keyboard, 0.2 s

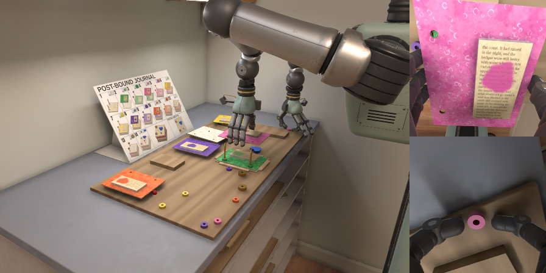R 392 499 1345, 0 100 0, 63 0 -78, 27, tips 0 -23 129, 23 102 129, 0 22 130, -23 102 129. L 145 405 1040, 2 100 1, 52 -2 85, 111, tips 0 66 145, 23 -63 147, 0 -62 147, -23 -62 147. Base. Camera 1373, 0 37 93, 100 -1 0

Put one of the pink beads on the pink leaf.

L> a4 f4 s10 x14
